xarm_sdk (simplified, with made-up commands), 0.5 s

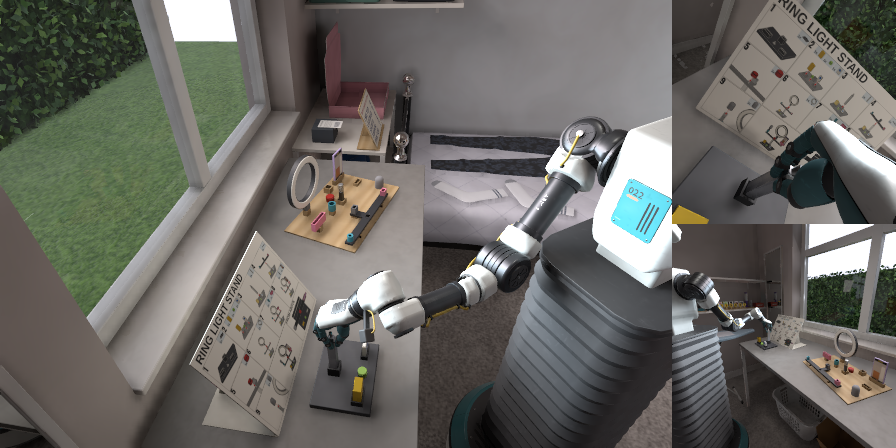R 647 -220 144, 4 -4 -100, 80 -59 6, 5, tips 11 36 125, 23 48 124, 6 64 129, -10 43 55, -22 42 50. Base. Camera 866 355 1002, -31 -72 -63, -90 42 -4
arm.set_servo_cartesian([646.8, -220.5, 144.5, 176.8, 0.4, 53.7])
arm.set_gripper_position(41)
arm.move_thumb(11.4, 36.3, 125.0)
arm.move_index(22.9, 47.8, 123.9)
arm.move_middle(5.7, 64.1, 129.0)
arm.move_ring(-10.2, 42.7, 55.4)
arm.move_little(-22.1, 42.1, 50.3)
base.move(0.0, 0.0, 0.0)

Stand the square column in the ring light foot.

arm.set_servo_cartesian([648.5, -222.3, 170.2, 177.1, 0.5, 53.7])
arm.set_gripper_position(5)
arm.move_thumb(16.1, 49.7, 121.4)
arm.move_index(22.8, 48.1, 123.9)
arm.move_middle(5.9, 49.2, 123.0)
arm.move_ring(-10.3, 43.3, 54.9)
arm.move_little(-21.9, 42.5, 49.8)
base.move(0.0, -0.1, 0.0)
